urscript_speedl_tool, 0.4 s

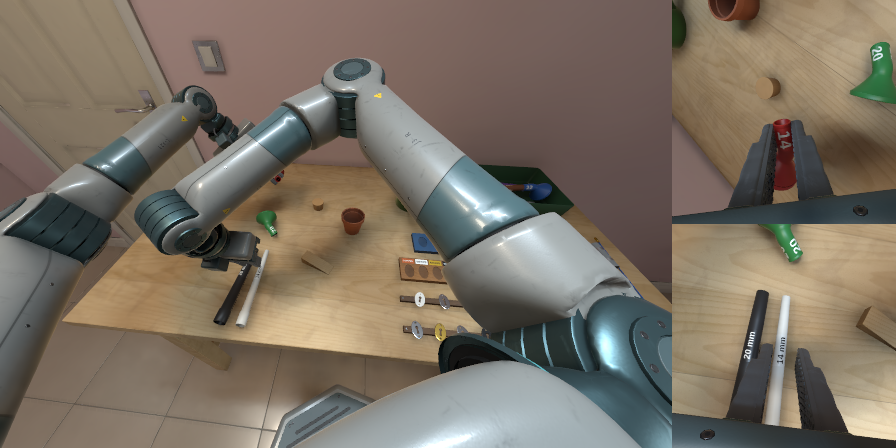R -209 459 316, 4 92 39, 100 -1 -9, 25. L -183 396 582, 50 84 20, -67 52 -52, 17. Base. Head -26 46. Camera 547, 0 72 69, 100 0 0

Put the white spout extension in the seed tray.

speedl(in_tool([-0.002, 0.000, 0.006, 0.01, -0.01, -0.01]), a=5) # right
rq_move(205) # right
speedl(in_tool([0.000, 0.000, 0.000, 0.00, 0.00, 0.00]), a=5) # left
rq_move(255) # left
set_base([0.000, 0.000, 0.000])
set_head([0.00, 0.00])
